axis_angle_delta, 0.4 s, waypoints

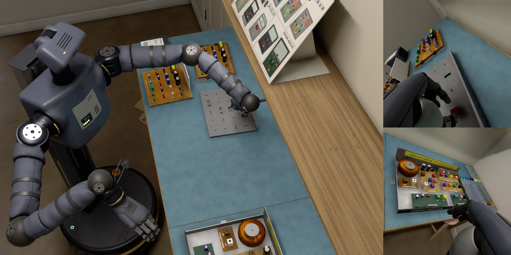R 544 -277 224, 0 0 -100, 100 0 0, 96, tips 15 -12 123, 21 106 124, 4 106 125, -13 107 122, -28 104 102. L 564 458 40, -5 5 -100, 68 -73 -7, 10, tips 15 -30 125, 15 -66 126, 6 -44 74, -10 -40 66, -22 -39 60. Base. Camera 1069 -729 1486, -35 53 -77, 87 50 -6

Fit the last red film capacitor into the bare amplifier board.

right position: 0.0 0.0 0.0
left position: 0.0 -0.1 -1.2; gripper: 0.6; thumb: 0.0 -0.5 0.0; index: 0.1 0.6 0.0; middle: 0.0 0.0 0.0; ring: 0.0 0.0 0.0; little: 0.0 0.0 0.0
base: 0.0 0.0 0.0
